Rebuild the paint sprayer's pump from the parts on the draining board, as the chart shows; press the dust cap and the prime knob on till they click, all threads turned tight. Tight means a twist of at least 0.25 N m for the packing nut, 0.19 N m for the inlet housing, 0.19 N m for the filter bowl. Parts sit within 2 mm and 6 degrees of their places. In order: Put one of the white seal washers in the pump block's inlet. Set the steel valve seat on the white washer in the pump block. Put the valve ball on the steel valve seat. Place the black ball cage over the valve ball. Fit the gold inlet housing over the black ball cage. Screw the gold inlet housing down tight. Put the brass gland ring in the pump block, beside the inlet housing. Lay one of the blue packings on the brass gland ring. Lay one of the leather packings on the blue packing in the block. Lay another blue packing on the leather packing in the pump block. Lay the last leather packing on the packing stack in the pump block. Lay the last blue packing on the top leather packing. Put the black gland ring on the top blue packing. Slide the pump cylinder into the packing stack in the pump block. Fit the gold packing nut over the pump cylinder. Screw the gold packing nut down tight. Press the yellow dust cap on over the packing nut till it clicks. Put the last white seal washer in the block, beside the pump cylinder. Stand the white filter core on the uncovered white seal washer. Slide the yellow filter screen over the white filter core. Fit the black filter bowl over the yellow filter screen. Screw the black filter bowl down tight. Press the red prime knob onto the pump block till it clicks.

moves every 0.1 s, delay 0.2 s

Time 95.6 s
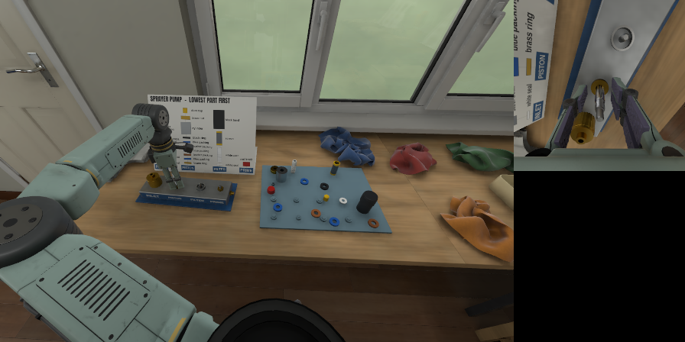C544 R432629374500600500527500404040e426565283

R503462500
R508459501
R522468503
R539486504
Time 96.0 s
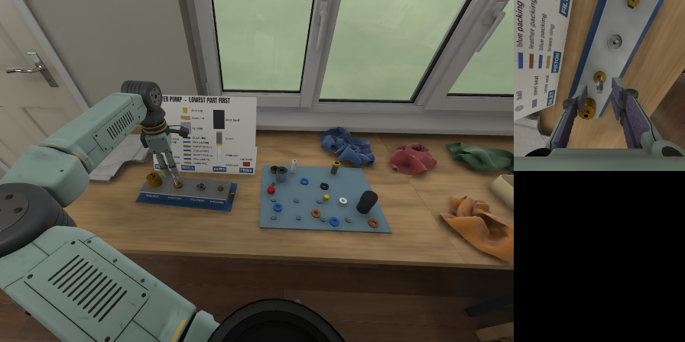C544 R432613374500600500527500404040e428558284

R553501506499500500504
R556506506
R558506506
R557506505
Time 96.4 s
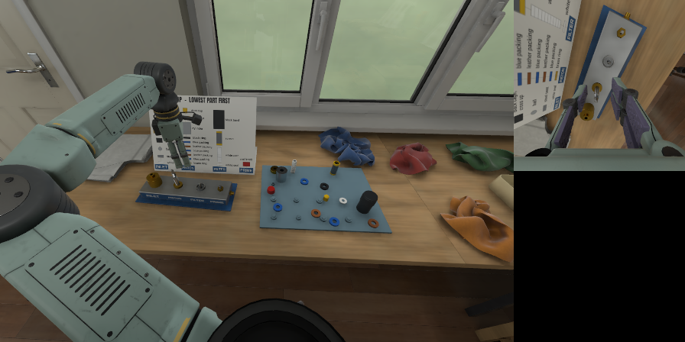C544 R449607376500600500527500404043e432555288

R558506505500500499500
R556506506
R556506506
R556506505
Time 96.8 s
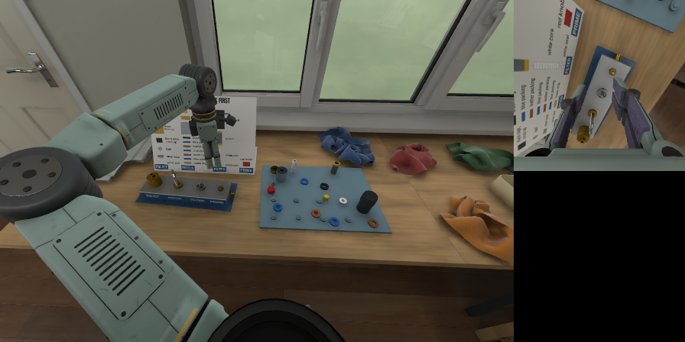C544 R473610378500600500527500404044e437554297

R557506505
R555506506
R557506506
R557506506
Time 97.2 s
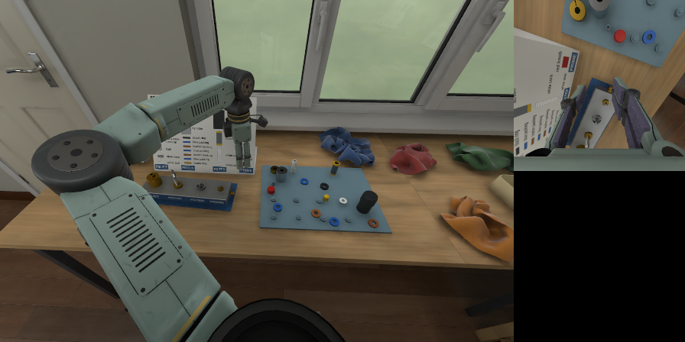C544 R496612380500600500527500404044e446554307

R556506505
R556506505
R557506506
R557505506
